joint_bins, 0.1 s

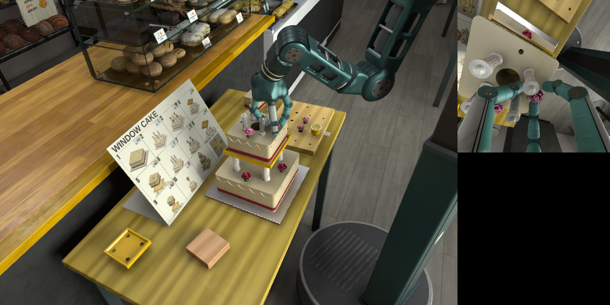R joints -64 8 120 -24 -103 -146, 259 292 232, -11 -5 -99, -94 -33 12, 35, tips 0 -25 152, 22 13 152, -23 13 152. Torso joints 835. Base. Camera -256 841 782, 61 -46 -65, -65 -76 -7

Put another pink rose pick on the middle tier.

128 129 129 128 126 127 60 128 128 128 128 128 128 128 128 128 128 128 128 128
